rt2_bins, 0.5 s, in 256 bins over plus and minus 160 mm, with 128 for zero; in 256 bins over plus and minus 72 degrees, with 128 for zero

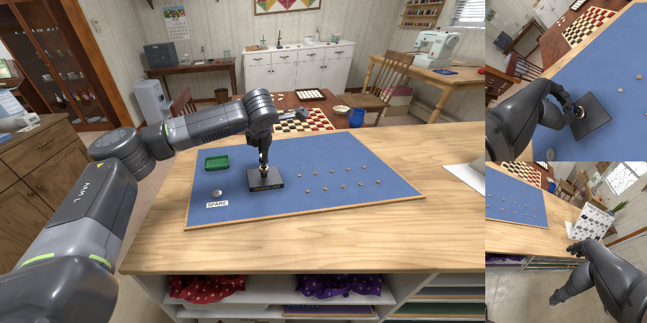R 428 -264 300, 0 0 -100, 100 0 0, 96, tips 15 -12 123, 21 106 124, 4 106 125, -13 107 122, -28 104 102. L 622 286 129, 0 -1 -100, -85 -52 0, 18, tips 16 -31 124, 23 -63 125, 7 -65 124, -10 -41 57, -22 -41 52. Base. Head 31 29. Camera 160 53 491, 66 46 -60, 52 -85 -8

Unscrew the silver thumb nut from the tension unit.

0 128 128 128 128 128 128 0 128 128 128 128 128 128 128 128 128 128 128 128 128 128 128 129 129 128 128 128 161 210 127 138 131 128 124 129 128 124 130 129 128 129 127 128 128 128 128 128 128 128
